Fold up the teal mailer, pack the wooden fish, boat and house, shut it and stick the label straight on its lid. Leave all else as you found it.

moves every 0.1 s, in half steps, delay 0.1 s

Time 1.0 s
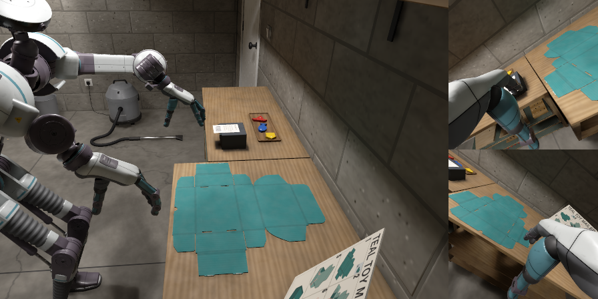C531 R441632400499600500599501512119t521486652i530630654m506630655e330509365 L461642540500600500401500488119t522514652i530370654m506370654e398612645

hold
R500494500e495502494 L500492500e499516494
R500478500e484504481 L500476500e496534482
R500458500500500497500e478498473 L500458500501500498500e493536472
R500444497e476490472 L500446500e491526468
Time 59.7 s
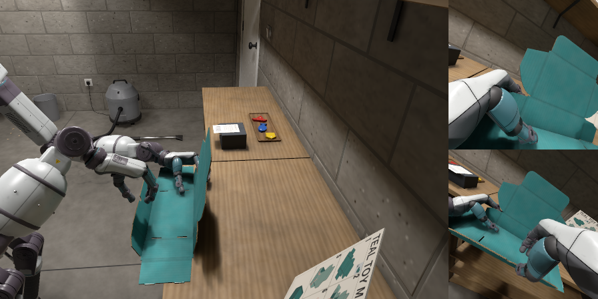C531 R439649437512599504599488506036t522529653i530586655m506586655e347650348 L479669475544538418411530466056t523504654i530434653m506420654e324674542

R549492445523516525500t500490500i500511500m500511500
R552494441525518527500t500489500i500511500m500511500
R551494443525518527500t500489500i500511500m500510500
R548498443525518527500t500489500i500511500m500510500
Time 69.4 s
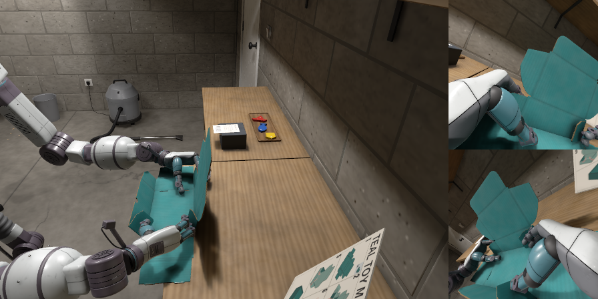C531 R460665423488538592599501513090t521501653i530611654m506613654e331674379 L479668475544537418411530465057t522505653i529436653m506420654e323675540

R512504418t500504500i500498500m500499500e513484467
R508502416496502499500t500508501i500496501m500496500e509484464
R503496430486502495500t500513501i500493501m500494500
R499490452477502490500t500499500i500502500m500499500
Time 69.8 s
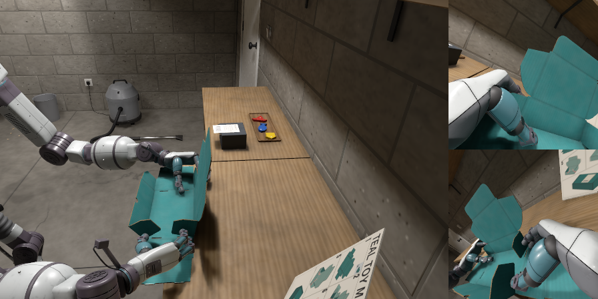C531 R462665406489541590599500512080t522509654i530607655m506611654e333670371 L479668475544537418411530465057t522505653i529436653m506420654e323675541

R494486468471502488500t500496499
R490486480467504487500
R489486482465504486500
R489486482466502485500t500499500
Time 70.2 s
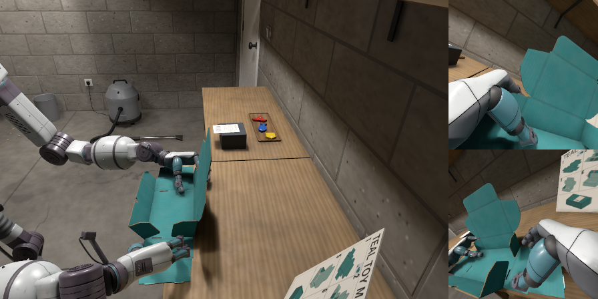C531 R459663399496561579599493510086t521505653i530611655m506612654e328668363 L479668475544537418411530465057t522505653i529436653m506420654e323675541

R490486480466502485500
R490488483465504486500
R490488483468504486500
R493492490477502490500
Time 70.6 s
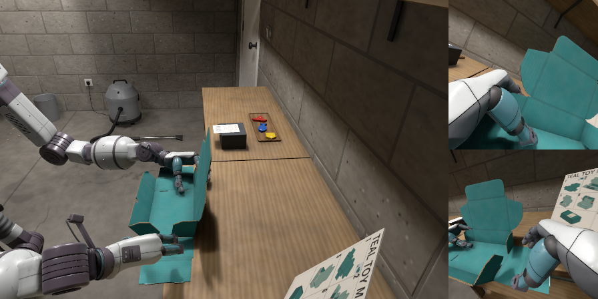C531 R457660395505577564598485510087t521504653i530611655m506612654e325667358 L479668475544537418411530465057t522505653i529436653m506420654e323675541

hold
hold
R504504501500500500500
hold
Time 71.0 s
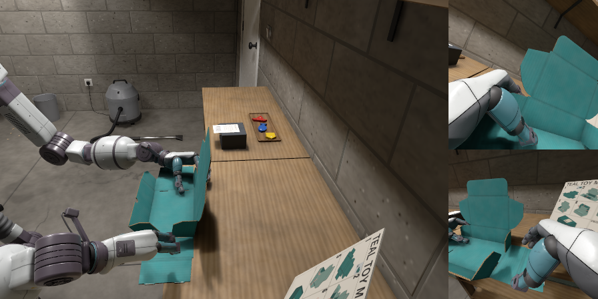C531 R456659394508581558598482511087t521504653i530611655m506612654e322666355 L479668475544537418411530465057t522505653i529436653m506420654e323675541

Rt500501500i500499500m500499500
R498504496494502491500i500499500m500499500
R488504489487506478500t500508500i500496500m500498500
R479504484483508470500t500503500i500498500m500498500e437526517
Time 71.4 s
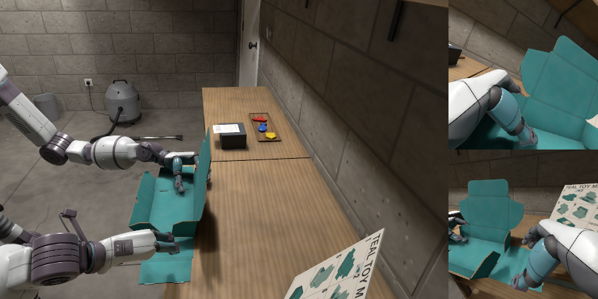C531 R455660392516582555596475510083t521507653i530609655m506611654e318668356 L479668475544537418411529465057t522506653i529436653m506420654e323675541

R476502485481508468500t500504500i500497500m500498500
R480508487480510467500t500499500i500499500m500498500
R484514485480510467500i499500500
R485528484483512467500i500501500
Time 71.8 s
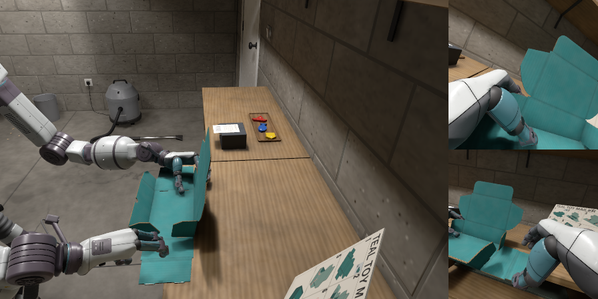C531 R452660389536583543590456508078t521509653i530607655m506609654e307672359 L479668475544537418411530465057t522505653i529436653m506420654e324675541

R486542482484512468500
R492548484486512469500
R500544487486512472500
R519532494492510481500
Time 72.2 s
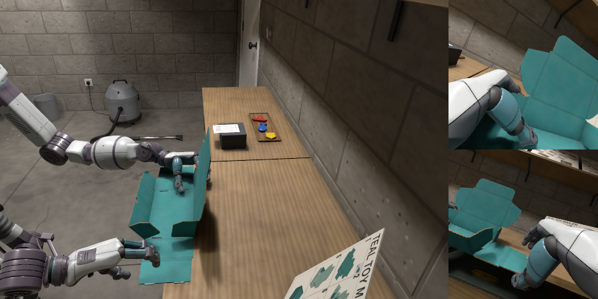C531 R450667384560575529576436507079t521508653i530608655m506608654e290677367 L479668475544537418411530465057t522505653i529436653m506420654e323675541

R543516500496504492500
R550492503501498498500e548500503
R540474503504496501500e545496494
R523456503508500503500e535500504
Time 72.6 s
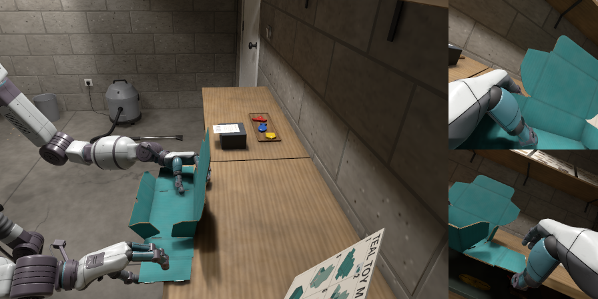C531 R457667385563572528574433507080t521508653i530608655m506608654e294677368 L479668475544537418411530465057t522506653i529436653m506420654e323675540

R513444502510506503500e531508526
R508444506514516505500e530522570
R506448509514526508500e530528596
R504452515516530512500e532522590
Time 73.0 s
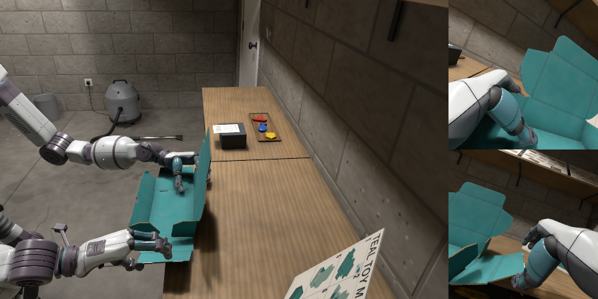C531 R459654386563572529576436493081t521507653i530608655m506608654e302680379 L479668475544537418411530465057t522506653i529436653m506420654e323675541

R504452518521528516500e538512569
R506458522524522521500e543502535
R509464527526514525500t501502500e548492496
R514476528522504527500e554484468
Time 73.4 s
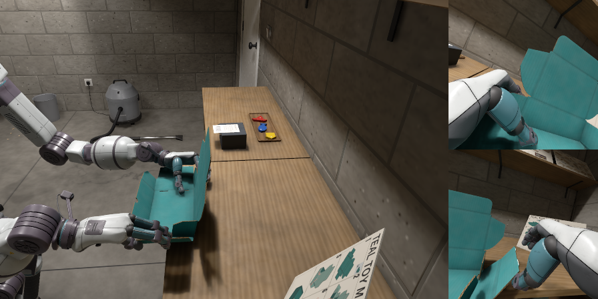C531 R459645390558575532581450471080t521507653i530608655m506608654e311681387 L479668475544537418411530465057t522506653i529436653m506420654e323675541

R516488525517494530500
R516496525513484532500
R519498524510480533500t501501501
R519502524509478532500
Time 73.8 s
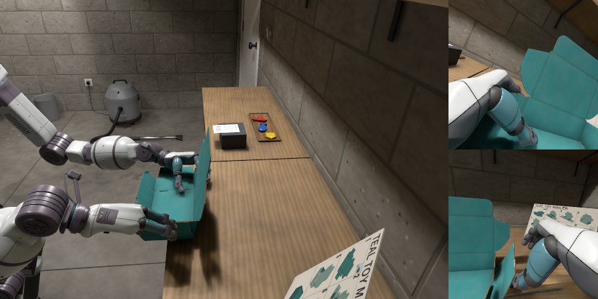C531 R460643395540581542591469473079t521509653i530608655m506608654e321677381 L479668475544537418411530465057t522506653i529436653m506420654e323675540

R519502524507476530500
R516502525503474530500
R517504528497472528500
R514506528493470525500
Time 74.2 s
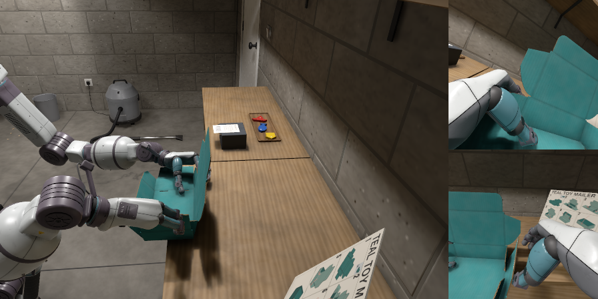C531 R462643401511586549599492492078t521509654i530608655m506608654e338668371 L479668475544537419411530465057t522505653i529436653m506420654e323675540

R511506528493472522500t501499500
R489512524491480508500
R463522519489490492500t501499499
R445530516487496480500t500499499 Lt481501498i501499500
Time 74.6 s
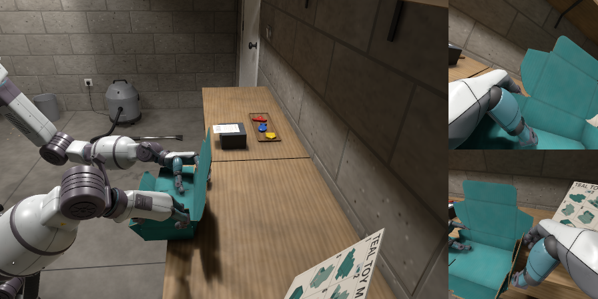C531 R460645405497590544600500507079t522509654i530609655m506608654e345663368 L479669475544537418411529465058t522506653i529436653m506420654e323675540

R441528515485498476500i500499500 Lt483502498i501498500
R441528515485500476500e408538506 Lt484503498i501497500
R442530517486498479500e406534509 Lt479509495i500499500
R459524511491498486500 Lt474512493i500501500
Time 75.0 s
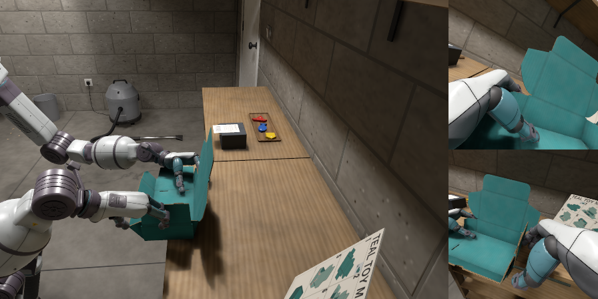C531 R446651409514593534598482509080t522508653i529608655m506608654e322673368 L479669476544538419411531466056t527503655i530433653m506420654e324674543

R484512505 Lt468516489i499503499
Ri501499500
R504506501
Ri501499500
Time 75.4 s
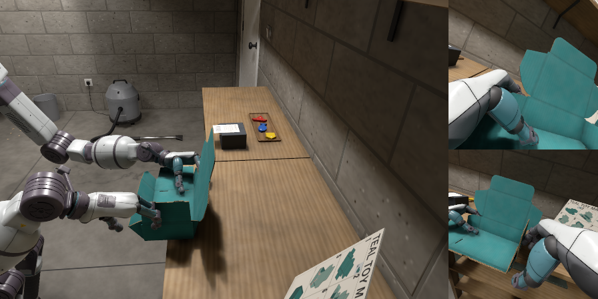C531 R444652409517593532597479509080t522508653i530608654m506608654e318674368 L479668475544537418411531466059t523506653i530434653m506420654e324674542

Lt481500498i500501500
R502504501 Lt480499498i501501501
Lt479499497i501502500
R502504501 Lt474505495i500503500
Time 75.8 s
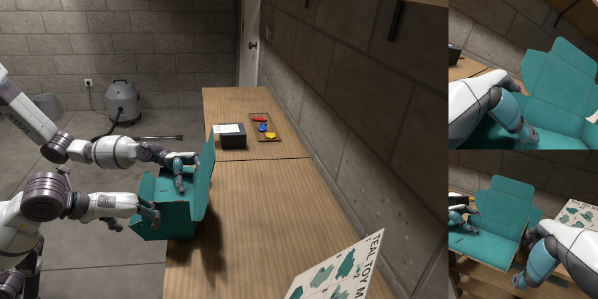C531 R443652409517593533597479509080t522508653i530608654m506608654e318674368 L479669475544538418411531466056t526503654i530434654m506420654e324674543

Lt471510493i499504499
Lt472508494i499505498
hold
Lt472505494i500500498
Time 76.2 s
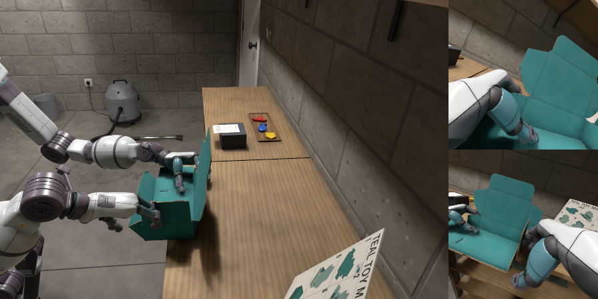C531 R443652409517593533597479509080t522508653i530608654m506608654e318674368 L479669475544538418411531466056t524505654i530437653m506420654e324674543

Ri500499500 Lt470503494i501498499
Lt471501495
Lt471498496i501504497
Ri500499501 Lt472496497i500509495
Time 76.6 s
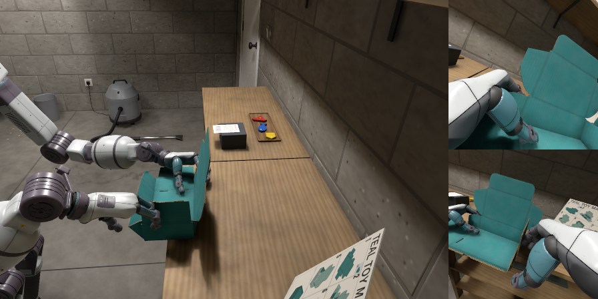C531 R443652409517593533597479509080t522508653i530608654m506608654e318674368 L479669475544538418411530466055t524503654i531435652m506420654e324674542

Lt473495497i499514493
hold
hold
hold
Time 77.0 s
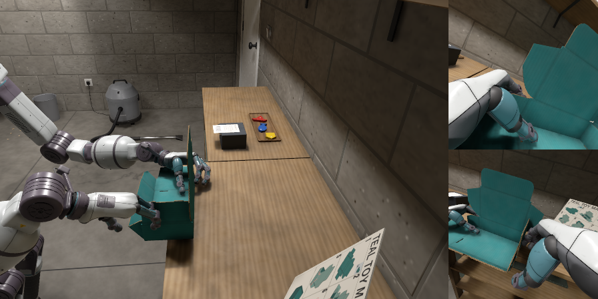C531 R443652409517593533597479509079t522508653i530607655m506608654e318674368 L478669475544538418411530466050t523502655i531443648m506420654e324674542

Ri500500499 Lt468516489i499503497
Lt467525485
hold
Li499503496
Ri500501500 Lt469519487i499504496
